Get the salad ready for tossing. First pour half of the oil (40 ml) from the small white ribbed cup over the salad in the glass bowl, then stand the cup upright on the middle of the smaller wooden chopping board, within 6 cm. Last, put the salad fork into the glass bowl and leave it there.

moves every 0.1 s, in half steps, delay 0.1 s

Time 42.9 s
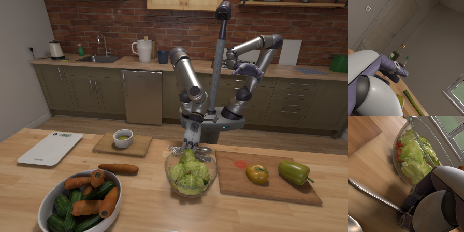C528 R521628400476597495483491402000t517550635i523559637m505556635r489528574 L598558479455516412412510547106t517512636i528385637m505384638r482384634

hold
hold
hold
hold
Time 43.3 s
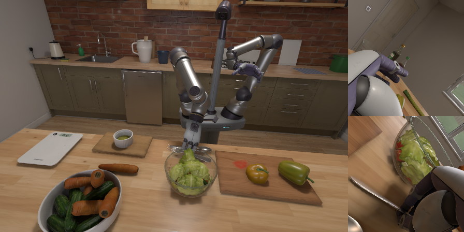C528 R521628400476597495483491402000t517550635i523559637m506556635r489528570 L598558479455516412412510547106t517512636i528385637m506384638r482384634

hold
hold
hold
hold
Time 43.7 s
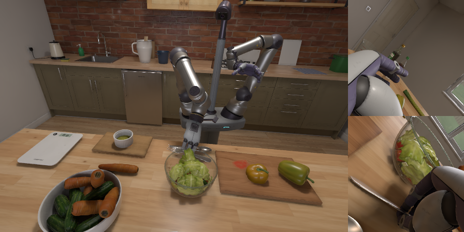C528 R521628400476597495483491402000t517550635i523559637m505556635r489528570 L598558479455516412412510547106t517512636i528385637m506384638r482384634

hold
hold
hold
hold
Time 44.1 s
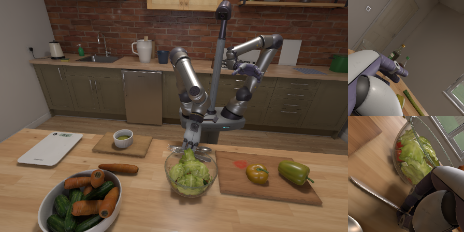C528 R521628400476597495483491402000t517550635i523559637m506556635r489528570 L598558479455516412412510547106t517512636i528385637m505384638r482384634

hold
hold
hold
hold
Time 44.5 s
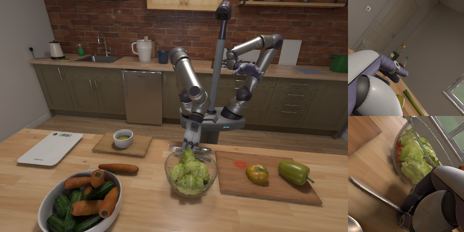C528 R521628400476597495483491402000t517550635i523559637m505556635r489528570 L598558479455516412412510547106t517512636i528385637m506384638r482384634

hold
hold
hold
hold
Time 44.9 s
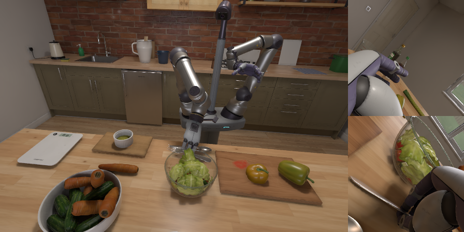C528 R521628400476597495483491402000t517550635i523559637m506556635r489528570 L598558479455516412412510547106t517512636i528385637m506384638r482384634

hold
hold
hold
hold
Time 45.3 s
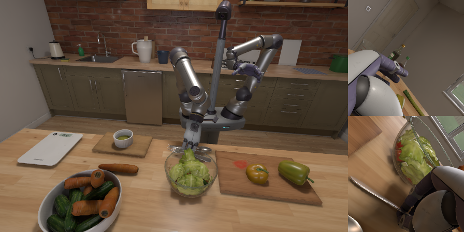C528 R521628400476597495483491402000t517550635i523559637m506556635r489528570 L598558479455516412412510547106t517512636i528385637m505384638r482384634

hold
hold
hold
hold
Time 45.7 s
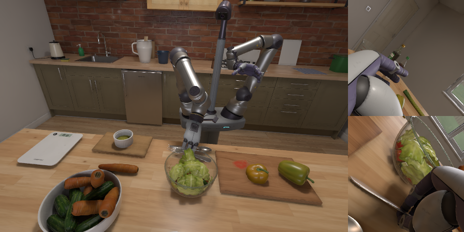C528 R521628400476597495483491402000t517550635i523559637m506556635r489528570 L598558479455516412412510547106t517512636i528385637m506384638r482384634

hold
hold
hold
hold
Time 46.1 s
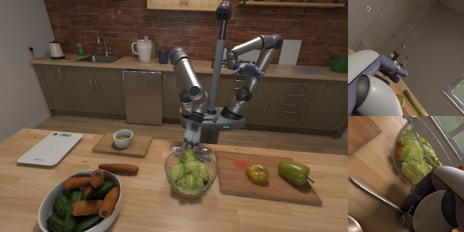C528 R521628400476597495483491402000t517550635i523559637m505556635r489528570 L598558479455516412412510547106t517512636i528385637m505384638r482384634

hold
hold
hold
hold
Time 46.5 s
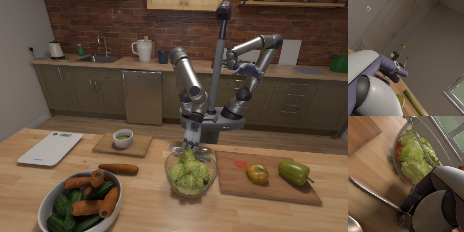C528 R521628400476597495483491402000t517550635i523559637m505556635r489528570 L598558479455516412412510547106t517512636i528385637m505384638r482384634

hold
hold
hold
hold
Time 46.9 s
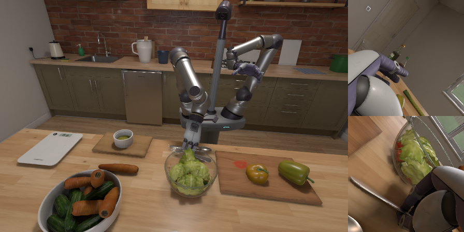C528 R521628400476597495483491402000t517550635i523559637m506556635r489528570 L598558479455516412412510547106t517512636i528385637m505384638r482384634

hold
hold
hold
hold
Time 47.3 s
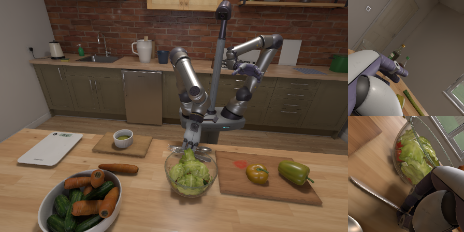C528 R521628400476597495483491402000t517550635i523559637m506556635r489528570 L598558479455516412412510547106t517512636i528385637m505384638r482384634

hold
hold
hold
hold
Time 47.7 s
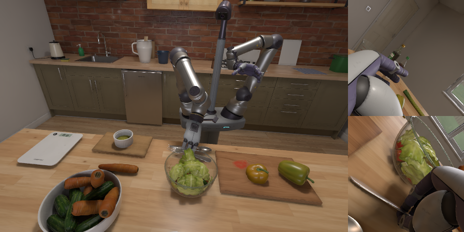C528 R521628400476597495483491402000t517550635i523559637m506556635r489528570 L598558479455516412412510547106t517512636i528385637m505384638r482384634

hold
hold
hold
hold
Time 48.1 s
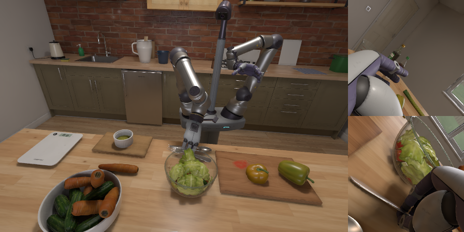C528 R521628400476597495483491402000t517550635i523559637m506556635r489528570 L598558479455516412412510547106t517512636i528385637m505384638r482384634

hold
hold
hold
hold
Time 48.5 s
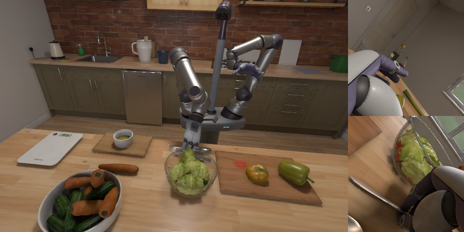C528 R521628400476597495483491402000t517550635i523559637m505556635r489528570 L598558479455516412412510547106t517512636i528385637m506384638r482384634

hold
hold
hold
hold
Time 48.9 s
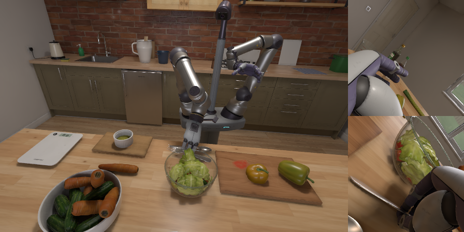C528 R521628400476597495483491402000t517550635i523559637m506556635r489528570 L598558479455516412412510547106t517512636i528385637m505384638r482384634

hold
hold
hold
hold
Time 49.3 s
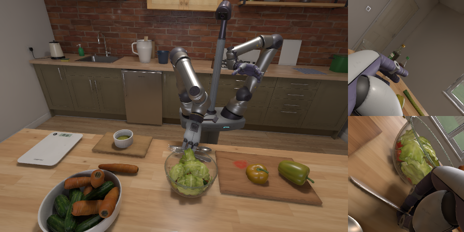C528 R521628400476597495483491402000t517550635i523559637m506556635r489528570 L598558479455516412412510547106t517512636i528385637m506384638r482384634

hold
hold
hold
hold
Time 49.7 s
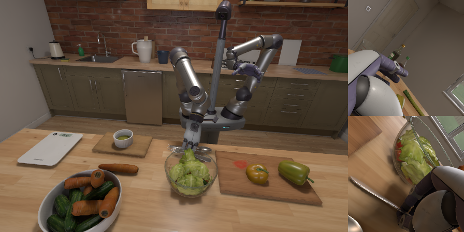C528 R521628400476597495483491402000t517550635i523559637m505556635r489528570 L598558479455516412412510547106t517512636i528385637m505384638r482384634

hold
R500486504
R501472508
R501460510
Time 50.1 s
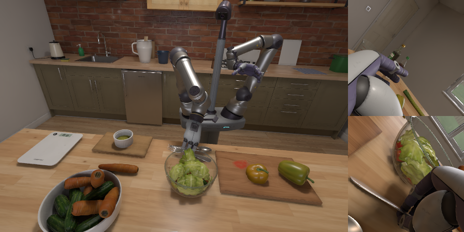C528 R521626401476597495483491402000t517550635i523559637m506556635r489528570 L598558479455516412412510547106t517512636i528385637m506384638r482384634

R501448512498500498500
R499430510491502491500
R499414506485506486500
R500408496482506482500
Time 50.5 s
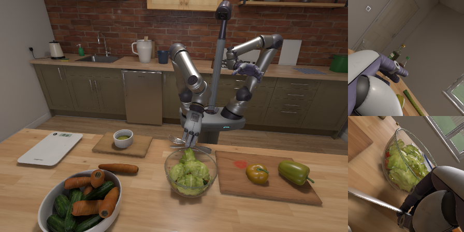C528 R521612403480598490481487403000t517550635i523559637m506556635r489528570 L598558479455516412412510547106t517512636i528385637m506384638r482384634

R502414482480506480500
R507438456478508480500
R513462431474508479500
R517488415476506479500
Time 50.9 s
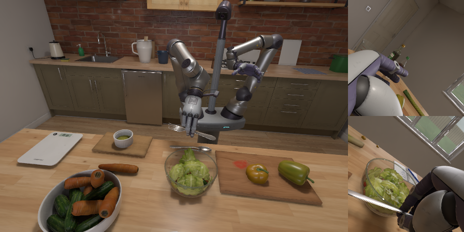C528 R522597398492597478474476406000t517550635i523559637m505556635r489528570 L598558479455516412412510547106t517512636i528385637m505384638r482384634

R518500409478506480500
R520510406478508482500
R520512406478508482500
R518518411480506484500
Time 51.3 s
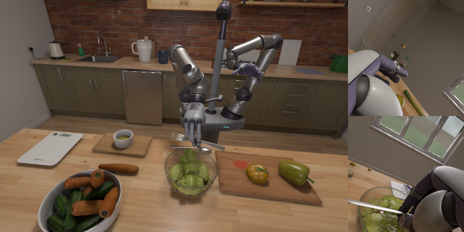C528 R526596378505592462465465413000t517550635i523559637m506556635r489528570 L598558479455516412412510546106t517512636i528385637m506384638r482384634

R515526419483504488500
R508536447488504495500
R499544474494502501500
R497538492497500506500
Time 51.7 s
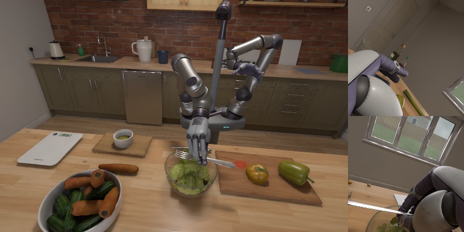C528 R529601361511587451459459418000t517550635i523559637m505556635r489528570 L598558478455516412412510546106t517512636i528385637m506384638r482384634

R496532498501500506500t501509497i500494498m500498499
R496526502501500506500t501504499i500497499m500501500
R496524502501502506500t501502499i500498499
R498512502i500497499
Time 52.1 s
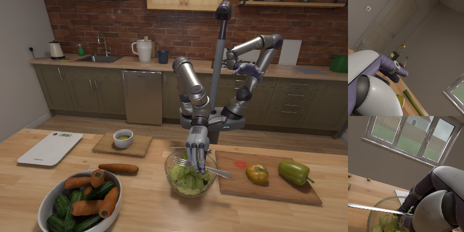C528 R528608360508587451461457418000t517549635i523560637m506556636r489528570 L598558478455516412412510546106t517512636i528385637m506384638r482384634

Rm500499500
R500500500
Rt500504499
Rt500497502i500499501m500501502r500503518
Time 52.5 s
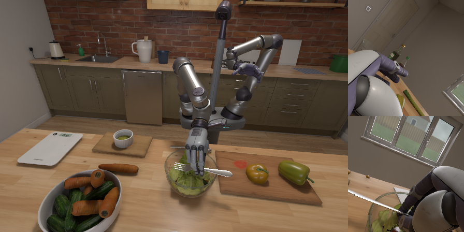C528 R528610360506587451461457419000t517548635i523560637m505557636r489528570 L598558479455516412412510547106t517512636i528385637m506384638r482384634

Rt500499502i500497501m500499502
Rt500497501i500499500m500502501
Rt501506498i500495498m500497499r500501503
Rt501515494i499491496m500492496r500499495
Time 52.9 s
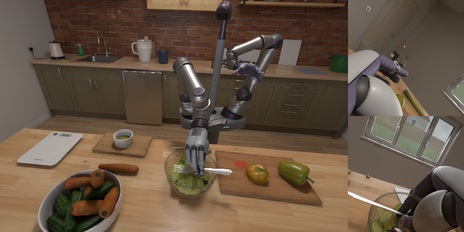C528 R528610360506587451461457419000t516546637i523559639m506557638r489530587 L598558479455516412412510547106t517512636i528385637m505384638r482384634

Rt502519493i499489496m500490495
Rr500499495
Rm500493496r500499495
Rr500499495
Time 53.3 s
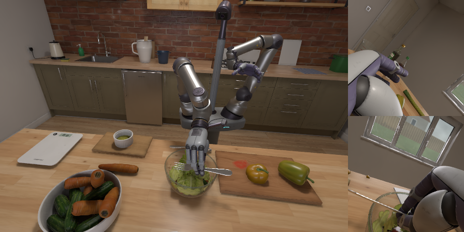C528 R528610360506587451461457419000t517549636i523557638m506555637r489530582 L598558479455516412412510547106t517512636i528385637m506384638r482384634

Rr500499495
Rr500499495
Rr500499495
Rr500500495
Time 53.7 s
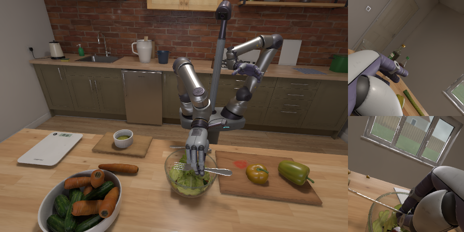C528 R528610360506587451461457419000t517549636i523558638m506555637r489528576 L598558479455516412412510547106t517512636i528385637m506384638r482384634

Rr500500496
Rr500500497
hold
hold
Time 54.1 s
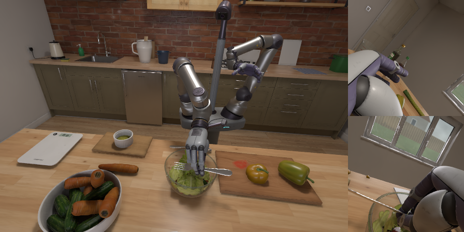C528 R528610360506587451461457419000t517549636i523558638m505555637r489528571 L598558479455516412412510547106t517512636i528385637m506384638r482384634

hold
hold
hold
hold
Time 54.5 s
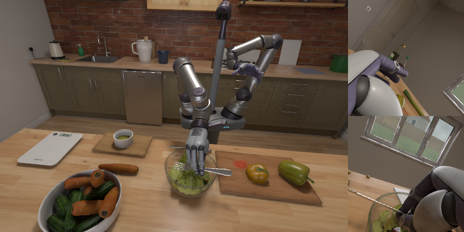C528 R528610360506587451461457419000t517549636i523558638m506555637r489528570 L598558479455516412412510547106t517512636i528385637m506384638r482384634

hold
hold
hold
hold
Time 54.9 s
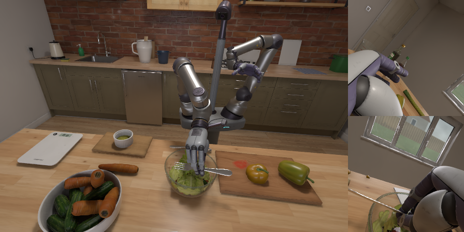C528 R528610360506587451461457419000t517549636i523558638m506555637r489528570 L598558479455516412412510547106t517512636i528385637m505384638r482384634

hold
hold
hold
hold
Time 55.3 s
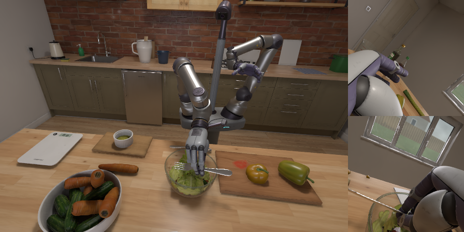C528 R528610360506587451461457419000t517549636i523558638m505555637r489528570 L598558479455516412412510547106t517512636i528385637m506384638r482384634

hold
hold
hold
hold
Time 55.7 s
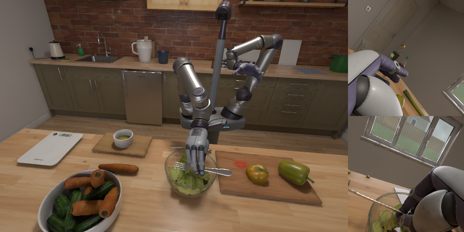C528 R528610360506587451461457419000t517549636i523558638m506555637r489528570 L598558479455516412412510547106t517512636i528385637m506384638r482384634

hold
hold
hold
hold
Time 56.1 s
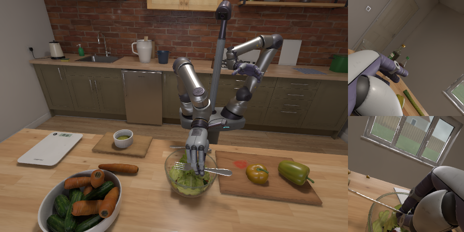C528 R528610360506587451461457419000t517549636i523558638m505555637r489528570 L598558479455516412412510547106t517512636i528385637m506384638r482384634

hold
hold
hold
hold
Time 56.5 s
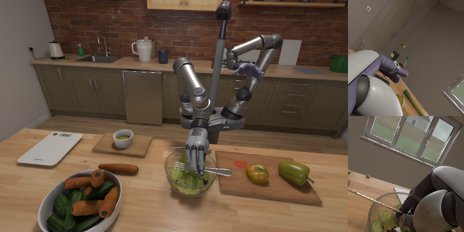C528 R528610360506587451461457419000t517549636i523558638m505555637r489528570 L598558479455516412412510547106t517512636i528385637m505384638r482384634

hold
hold
hold
hold
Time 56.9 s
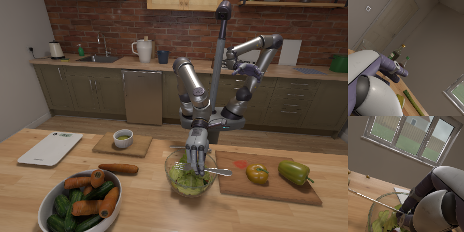C528 R528610360506587451461457419000t517549636i523558638m506555637r489528570 L598558479455516412412510547106t517512636i528385637m506384638r482384634

hold
hold
hold
hold
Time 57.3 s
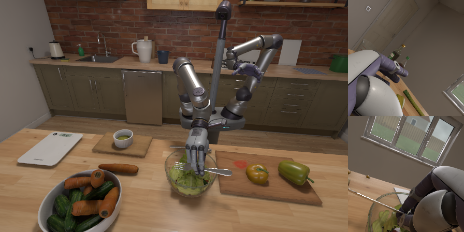C528 R528610360506587451461457419000t517549636i523558638m506555637r489528570 L598558479455516412412510547106t517512636i528385637m505384638r482384634

hold
hold
hold
hold
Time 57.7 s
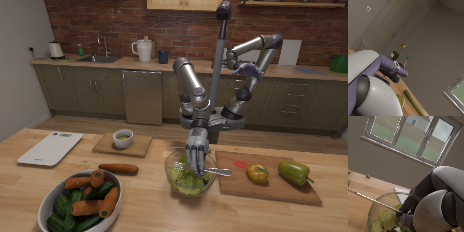C528 R528610360506587451461457419000t517549636i523558638m505555637r489528570 L598558479455516412412510547106t517512636i528385637m506384638r482384634

hold
hold
hold
hold
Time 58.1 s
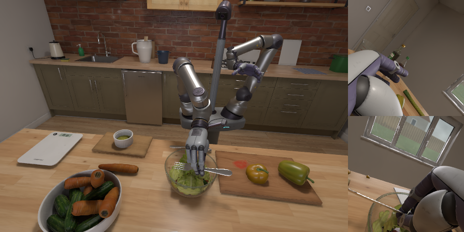C528 R528610360506587451461457419000t517549636i523558638m505555637r489528570 L598558479455516412412510547106t517512636i528385637m505384638r482384634

hold
hold
hold
hold
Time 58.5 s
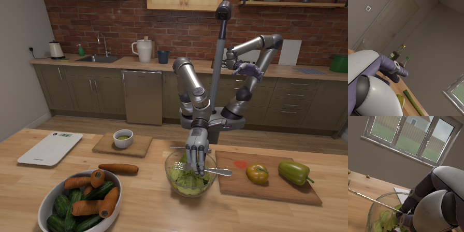C528 R528610360506587451461457419000t517549636i523558638m506555637r489528570 L598558479455516412412510547106t517512636i528385637m505384638r482384634

hold
hold
hold
hold
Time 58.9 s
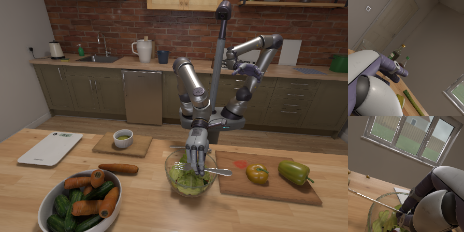C528 R528610360506587451461457419000t517549636i523558638m506555637r489528570 L598558479455516412412510547106t517512636i528385637m505384638r482384634

hold
hold
hold
hold
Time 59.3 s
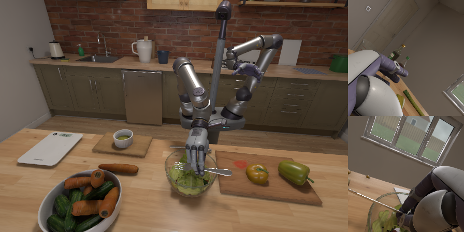C528 R528610360506587451461457419000t517549636i523558638m506555637r489528570 L598558479455516412412510547106t517512636i528385637m505384638r482384634

hold
hold
Rt502514495i499491497m500494497r500500502
Rt501505498i500496498m500498499r500501509
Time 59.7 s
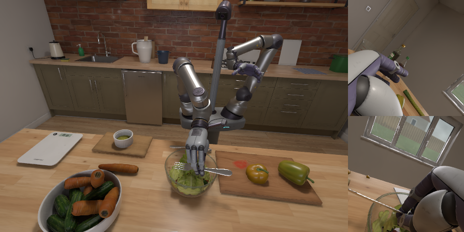C528 R528610360506587451461457419000t517549636i523558638m505555637r489528570 L598558479455516412412510547106t517512636i528385637m505384638r482384634

Rt500496501i500501500m500503501r500501510
Rt500491501i501509501m500508501r500502510
Rt500486500i501510500m500511500r500502509
Rt500482500i501513500m500516500r500502507
